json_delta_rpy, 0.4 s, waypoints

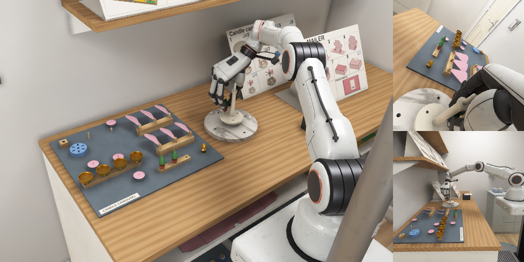R 700 -236 104, 1 4 -100, 19 98 4, 12, tips 22 49 176, 34 81 178, 9 83 178, -14 60 80, -31 60 72. Base. Camera -215 617 898, 63 -49 -60, -59 -80 4

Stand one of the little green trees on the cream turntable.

{"arm": {"position": {"x": -1.5, "y": 0.6, "z": -7.4}, "rotation": {"roll": 0.7, "pitch": 0.1, "yaw": 0.0}, "grip": 0.00, "thumb": {"thumb_x": 0.7, "thumb_y": 9.2, "thumb_z": -2.8}, "index": {"index_x": -0.9, "index_y": -4.8, "index_z": -1.9}, "middle": {"middle_x": -0.3, "middle_y": -4.6, "middle_z": -1.7}, "ring": {"ring_x": -0.3, "ring_y": 0.5, "ring_z": -0.3}, "little": {"little_x": 0.6, "little_y": -0.1, "little_z": -0.1}}}
